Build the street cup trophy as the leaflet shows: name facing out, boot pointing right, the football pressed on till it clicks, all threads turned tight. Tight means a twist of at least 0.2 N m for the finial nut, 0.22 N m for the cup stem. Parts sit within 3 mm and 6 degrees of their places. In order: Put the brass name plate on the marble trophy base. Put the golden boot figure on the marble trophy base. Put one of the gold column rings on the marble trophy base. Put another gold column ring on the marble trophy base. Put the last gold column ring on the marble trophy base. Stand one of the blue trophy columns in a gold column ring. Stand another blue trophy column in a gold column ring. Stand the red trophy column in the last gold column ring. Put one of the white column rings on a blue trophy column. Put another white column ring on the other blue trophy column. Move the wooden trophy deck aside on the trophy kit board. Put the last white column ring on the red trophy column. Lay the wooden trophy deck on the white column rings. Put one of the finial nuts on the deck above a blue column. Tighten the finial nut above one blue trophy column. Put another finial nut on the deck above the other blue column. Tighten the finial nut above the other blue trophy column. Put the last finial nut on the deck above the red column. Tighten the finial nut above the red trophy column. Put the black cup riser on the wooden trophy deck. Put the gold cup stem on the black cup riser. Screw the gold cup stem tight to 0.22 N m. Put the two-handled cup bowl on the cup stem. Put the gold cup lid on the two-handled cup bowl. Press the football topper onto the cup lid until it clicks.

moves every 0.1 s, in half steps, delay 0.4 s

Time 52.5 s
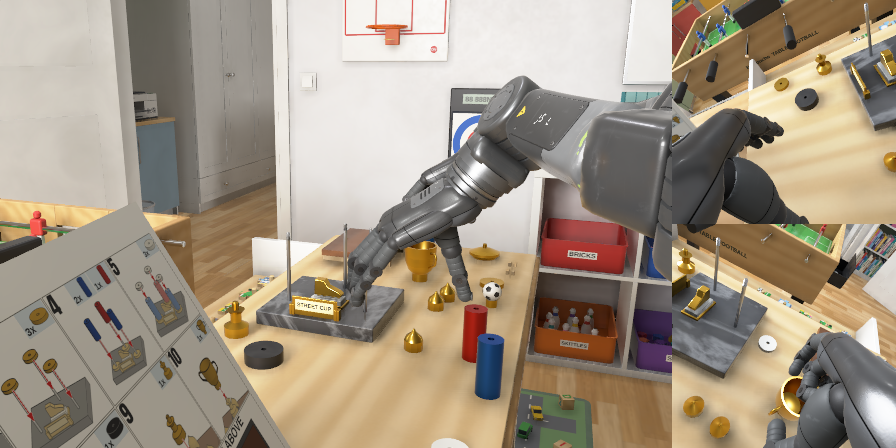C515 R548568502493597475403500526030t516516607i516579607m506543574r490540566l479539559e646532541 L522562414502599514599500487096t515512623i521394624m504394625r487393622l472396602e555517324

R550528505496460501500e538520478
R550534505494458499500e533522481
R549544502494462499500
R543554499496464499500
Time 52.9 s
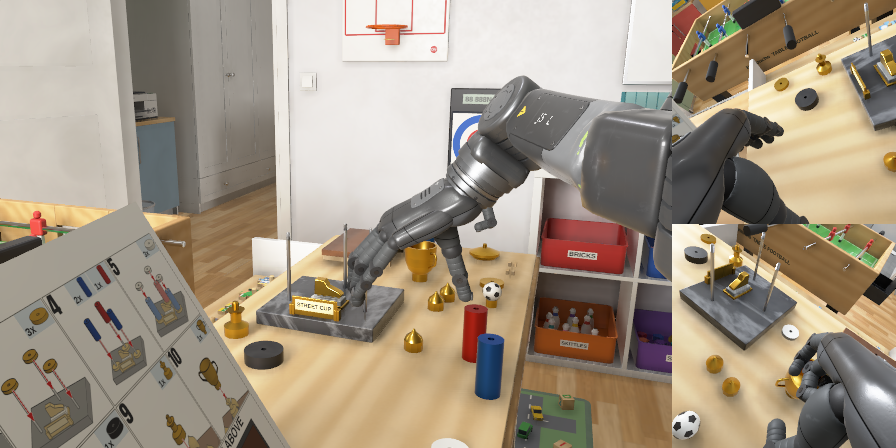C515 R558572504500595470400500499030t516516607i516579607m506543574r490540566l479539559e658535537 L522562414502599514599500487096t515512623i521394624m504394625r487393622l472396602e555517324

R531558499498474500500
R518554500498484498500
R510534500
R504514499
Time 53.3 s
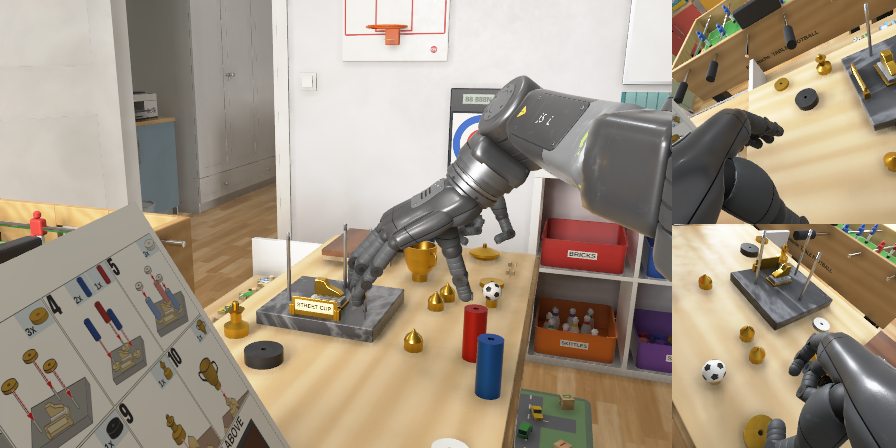C515 R567581505509594468404500474030t516516607i516579607m506543574r490540566l479539559e663539533 L522562414502599514599500487096t515512623i521394624m504394625r487393622l472396602e555517324

R500500498e501510496
Re503510497
hold
hold
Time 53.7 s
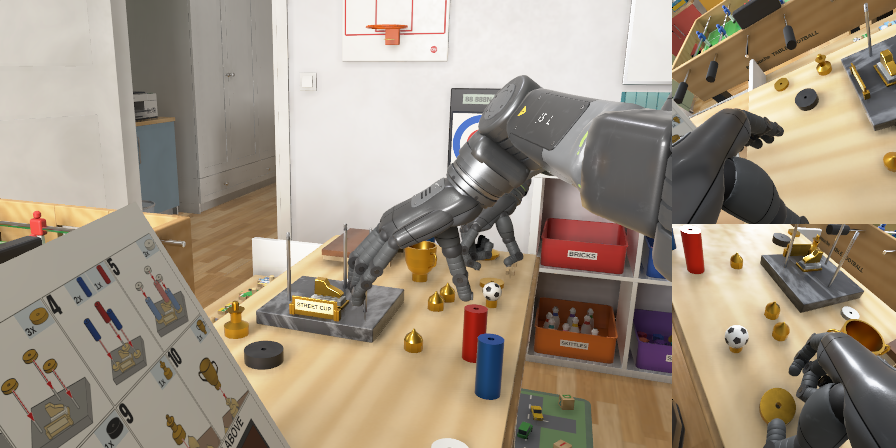C515 R570588505512594467406501467030t516516607i516579607m506543574r490540566l479539559e663539533 L522562414502599514599500487096t515512623i521394624m504394625r487393622l472396602e555517324

hold
hold
R498498498
hold
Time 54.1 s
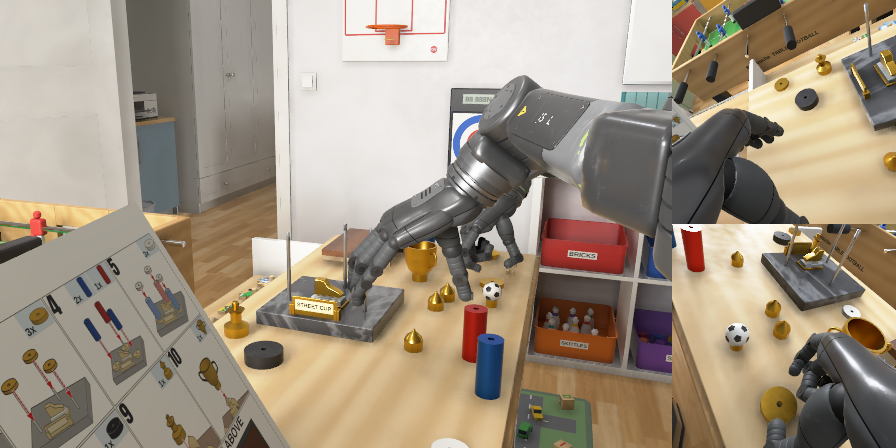C515 R570588505512594468406501467030t516516607i516579607m506543574r490540566l479539559e663540533 L522562414502599514599500487096t515512623i521394624m504394625r487393622l472396602e555517324

R498498498
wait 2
R500516498500500502500
R498532498
R500534498502500502500
R500522498
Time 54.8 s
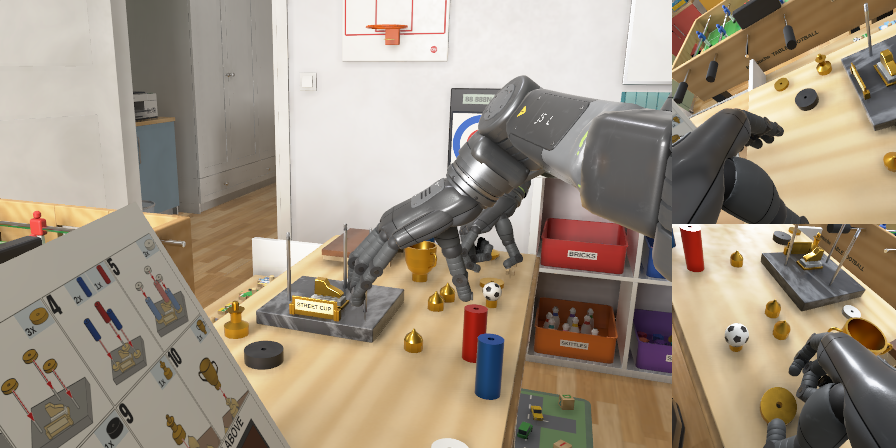C515 R570588505512594468406501467030t516516607i516579607m506543574r490540566l479539559e663540533 L522562414502599514599500487096t515512623i521394624m504394625r487393622l472396602e555517324

R500512498
hold
R500500498
hold
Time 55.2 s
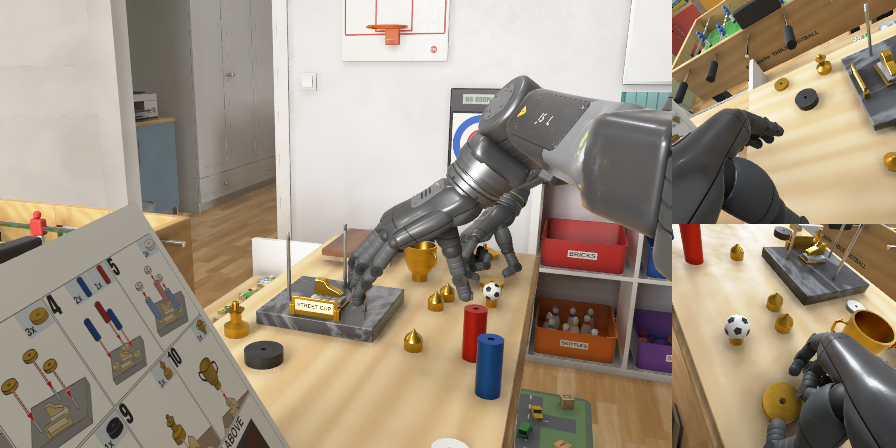C515 R569594504511594468406500467030t516516607i516579607m506543574r490540566l479539559e663540533 L522562414502599514599500487096t515512623i521394624m504394625r487393622l472396602e555517324

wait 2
Rt500502499i500497500
R500500498t500505499i500495500
hold
Rt501505500i501495500
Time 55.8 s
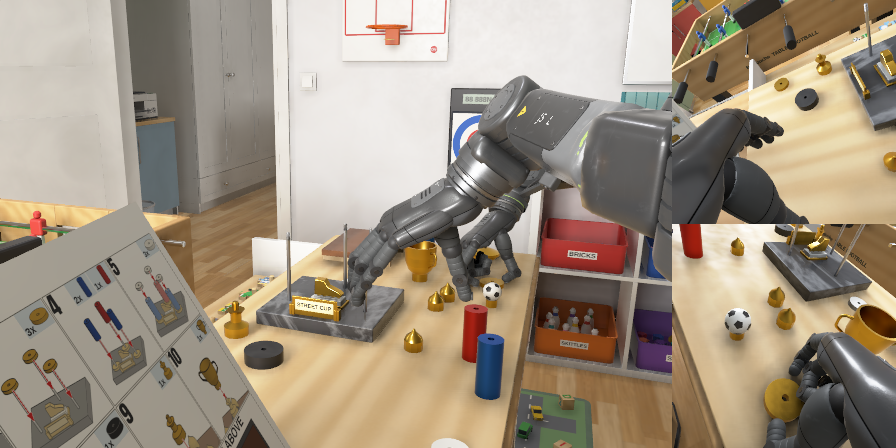C515 R569595504511594468406500467030t516516607i516578607m506543574r490540566l479539559e663540533 L522562414502599514599500487096t515512623i521394624m504394625r487393622l472396602e555517324

Ri501495500
Rt500501500i500498500
Rm500500499r500500499
Rt499502499i500497499m500500497r500500497l500500497
Rt500502499
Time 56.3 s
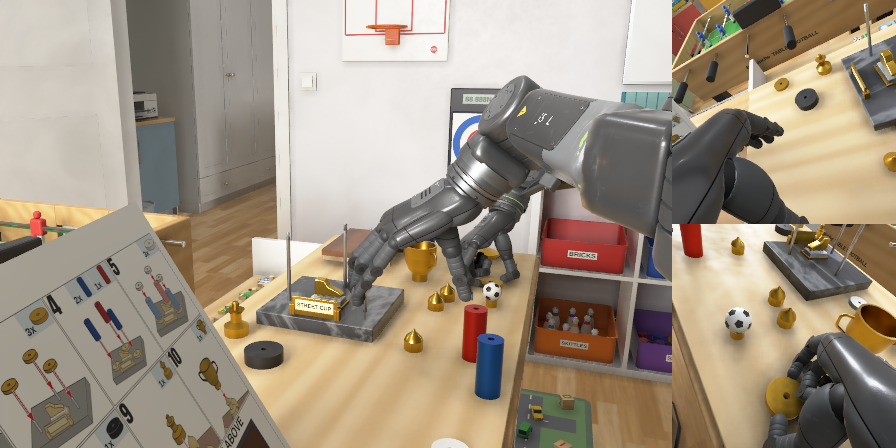C515 R569595504511594468406500467022t516521606i517573608m506543574r490540566l479539559e663540533 L522562414502599514599500487096t515512623i521394624m504394625r487393622l472396602e555517324

Rt501504499i501495499m500500497r500500497
Rm500500497r500500497l501501498
R500494498m500500497l501501498
R500486498t500504499m500500497r500500497l500501498
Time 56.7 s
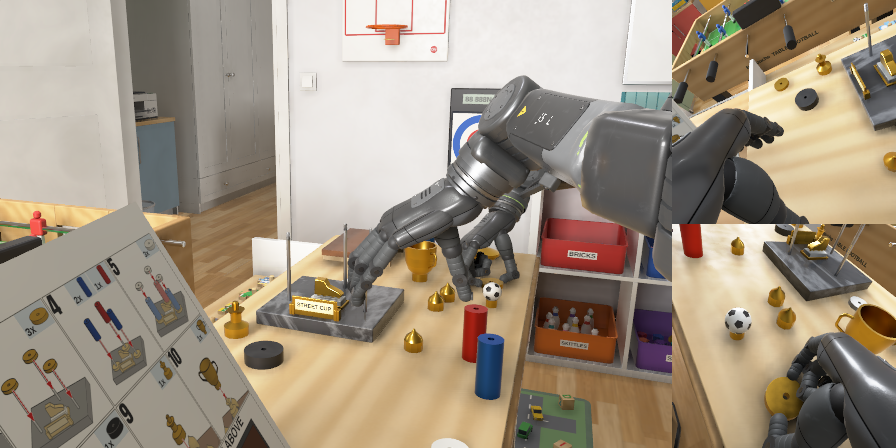C515 R569595504511594468406500467022t516521606i517572608m506543572r490540564l479539558e663540533 L522562414502599514599500487096t515512623i521394624m504394625r487393622l472396602e555517324

R498466498m500500497l500500498
R495446497e498498502
R475426491500496500500m500500497r499501498l500501498
R453414481500494500500
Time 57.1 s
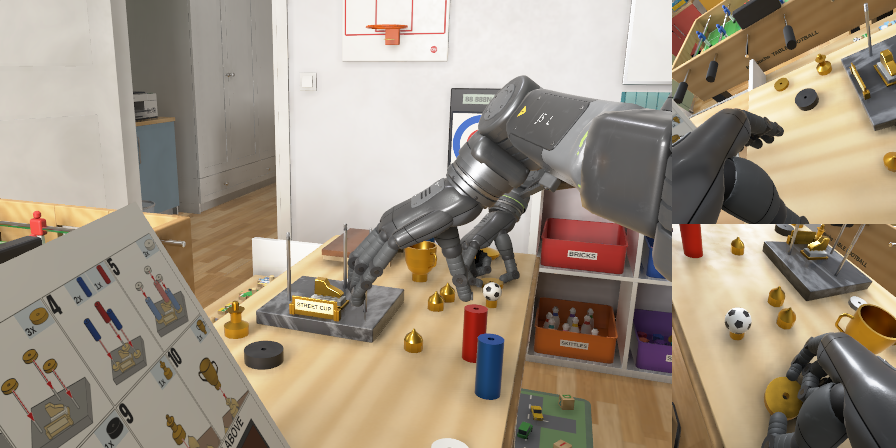C515 R569595504511594468406500467021t517521606i517572608m506543568r491540561l479540555e663540533 L522562414502599514599500487096t515512623i521394624m504394625r487393622l472396602e555517324

R430416472500490500500
R415428467500488500500m500501499r500502499e394460544
R406438463500488500500e383454540
R402446462500488500500
